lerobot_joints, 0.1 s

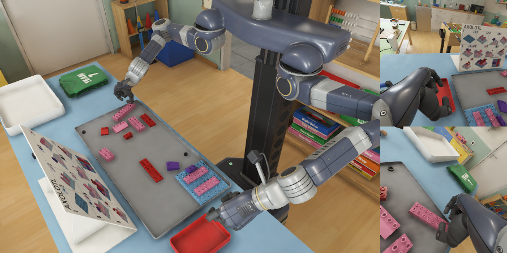R joints 80 80 -100 110 42 -92 103, 409 -434 839, 0 1 -100, 33 -94 -1, 12, tips 17 28 106, 18 66 107, 6 44 75, -10 40 66, -22 39 60. L joints 79 98 -102 88 140 -42 4, 513 303 950, -4 -68 -73, -99 -5 10, 15, tips 17 -26 107, 17 -67 108, 6 -44 74, -10 -40 66, -22 -39 59. Torso joints 500. Base. Camera 831 625 1649, -45 -60 -67, -78 63 -4
{"right_j1.pos": 80.3, "right_j2.pos": 80.4, "right_j3.pos": -99.9, "right_j4.pos": 110.2, "right_j5.pos": 41.9, "right_j6.pos": -92.3, "right_j7.pos": 103.1, "right_grip.pos": 12, "right_thumb_x.pos": 17.2, "right_thumb_y.pos": 28.0, "right_thumb_z.pos": 106.1, "right_index_x.pos": 17.8, "right_index_y.pos": 65.6, "right_index_z.pos": 107.4, "right_middle_x.pos": 6.1, "right_middle_y.pos": 43.6, "right_middle_z.pos": 74.6, "right_ring_x.pos": -10.0, "right_ring_y.pos": 40.0, "right_ring_z.pos": 66.2, "right_little_x.pos": -21.7, "right_little_y.pos": 39.1, "right_little_z.pos": 59.8, "left_j1.pos": 79.3, "left_j2.pos": 98.0, "left_j3.pos": -102.0, "left_j4.pos": 88.0, "left_j5.pos": 140.1, "left_j6.pos": -41.9, "left_j7.pos": 4.0, "left_grip.pos": 15, "left_thumb_x.pos": 17.0, "left_thumb_y.pos": -26.0, "left_thumb_z.pos": 106.8, "left_index_x.pos": 17.4, "left_index_y.pos": -67.5, "left_index_z.pos": 107.9, "left_middle_x.pos": 6.5, "left_middle_y.pos": -43.5, "left_middle_z.pos": 74.3, "left_ring_x.pos": -9.8, "left_ring_y.pos": -40.0, "left_ring_z.pos": 65.9, "left_little_x.pos": -21.5, "left_little_y.pos": -39.5, "left_little_z.pos": 59.3, "t1.pos": 500.1, "forward.pos": 0.0, "left.pos": 0.0, "turn_left.pos": 0.0}

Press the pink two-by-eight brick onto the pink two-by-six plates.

{"right_j1.pos": 80.5, "right_j2.pos": 80.5, "right_j3.pos": -100.4, "right_j4.pos": 109.9, "right_j5.pos": 41.3, "right_j6.pos": -91.8, "right_j7.pos": 103.5, "right_grip.pos": 12, "right_thumb_x.pos": 17.2, "right_thumb_y.pos": 28.7, "right_thumb_z.pos": 105.7, "right_index_x.pos": 17.7, "right_index_y.pos": 65.7, "right_index_z.pos": 107.4, "right_middle_x.pos": 5.8, "right_middle_y.pos": 43.6, "right_middle_z.pos": 74.6, "right_ring_x.pos": -10.1, "right_ring_y.pos": 40.0, "right_ring_z.pos": 66.0, "right_little_x.pos": -21.3, "right_little_y.pos": 39.1, "right_little_z.pos": 59.0, "left_j1.pos": 79.3, "left_j2.pos": 98.0, "left_j3.pos": -102.0, "left_j4.pos": 88.1, "left_j5.pos": 140.1, "left_j6.pos": -42.0, "left_j7.pos": 4.0, "left_grip.pos": 16, "left_thumb_x.pos": 17.2, "left_thumb_y.pos": -25.5, "left_thumb_z.pos": 106.8, "left_index_x.pos": 17.4, "left_index_y.pos": -67.6, "left_index_z.pos": 108.0, "left_middle_x.pos": 6.5, "left_middle_y.pos": -43.9, "left_middle_z.pos": 73.7, "left_ring_x.pos": -9.9, "left_ring_y.pos": -40.1, "left_ring_z.pos": 65.4, "left_little_x.pos": -21.3, "left_little_y.pos": -39.5, "left_little_z.pos": 59.0, "t1.pos": 500.0, "forward.pos": 0.1, "left.pos": -0.1, "turn_left.pos": 0.0}
